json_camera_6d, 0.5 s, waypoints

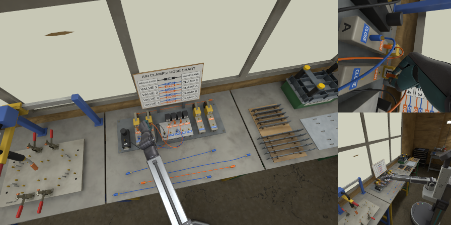R -135 92 1153, 43 -21 88, -83 -48 29, 0, tips 17 39 122, 16 63 122, 7 32 73, -8 29 66, -17 30 59. Base. Camera 1165, -2 -47 -88
{"arm": {"position": [-0.135, 0.092, 1.153], "rotation": [-0.358, 0.853, 0.380, -0.829, -0.478, 0.291], "gripper": 0.000, "thumb": [0.017, 0.039, 0.122], "index": [0.016, 0.063, 0.122], "middle": [0.007, 0.032, 0.073], "ring": [-0.008, 0.029, 0.066], "little": [-0.017, 0.030, 0.059]}, "base": [0.000, 0.000, 0.000]}

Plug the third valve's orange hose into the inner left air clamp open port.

{"arm": {"position": [-0.136, 0.103, 1.172], "rotation": [-0.353, 0.856, 0.377, -0.829, -0.474, 0.299], "gripper": 0.000, "thumb": [0.016, 0.047, 0.120], "index": [0.017, 0.056, 0.121], "middle": [0.007, 0.032, 0.073], "ring": [-0.008, 0.030, 0.066], "little": [-0.016, 0.031, 0.060]}, "base": [0.000, 0.000, 0.000]}
